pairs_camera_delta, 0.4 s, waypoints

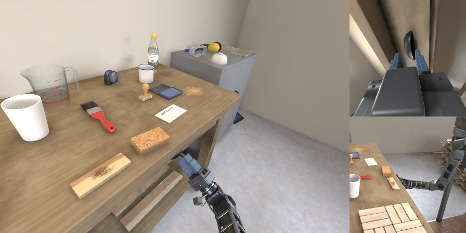R 40 176 700, -65 -73 19, -43 57 70, 40. Camera 562, 10 -82 -56

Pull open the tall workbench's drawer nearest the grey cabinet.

position x=-16 y=-18 z=+5 rotation rx=-0.1 ry=+0.0 rz=+0.0 grip=-10
